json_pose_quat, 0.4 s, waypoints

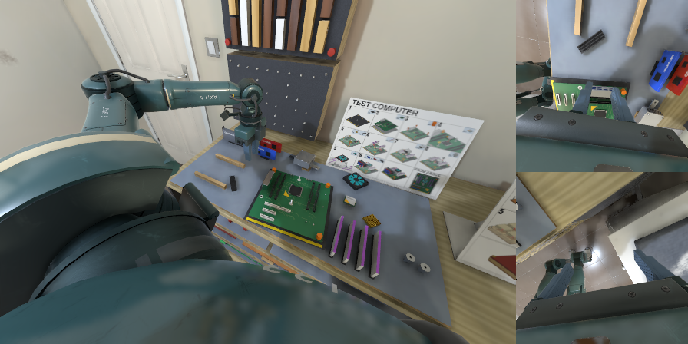R 362 -381 216, 0 0 -100, 0 -100 0, 110. L 403 419 165, 0 0 -100, 97 25 0, 34. Base. Head 46 44. Camera 87 58 544, 49 52 -70, 72 -69 0
{"right": {"position": [0.362, -0.381, 0.216], "rotation": [0.001, -1.000, 0.000, 0.000], "gripper": 0.110}, "left": {"position": [0.403, 0.419, 0.165], "rotation": [0.000, 0.611, 0.792, -0.002], "gripper": 0.034}, "base": [0.000, 0.000, 0.000], "head": [0.805, 0.775]}

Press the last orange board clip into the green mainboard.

{"right": {"rotation": [0.000, -1.000, 0.000, 0.000]}, "left": {"position": [0.402, 0.420, 0.165], "rotation": [0.001, 0.611, 0.792, -0.002]}, "base": [-0.023, 0.052, -0.072], "head": [0.802, 0.775]}
